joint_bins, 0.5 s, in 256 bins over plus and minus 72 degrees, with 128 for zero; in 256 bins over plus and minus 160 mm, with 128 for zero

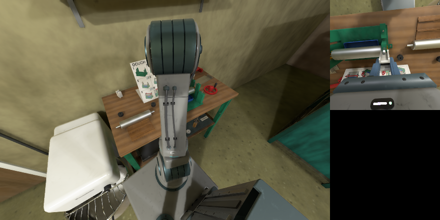R joints 24 12 -15 107 4 61 -32, 411 -262 185, 1 0 -100, 14 99 0, 25. Torso joints 478. Base. Head -38 50. Camera -16 102 635, 51 -40 -76, -62 -78 0

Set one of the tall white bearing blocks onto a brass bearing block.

128 131 128 132 129 121 127 1 128 128 128 128 128 128
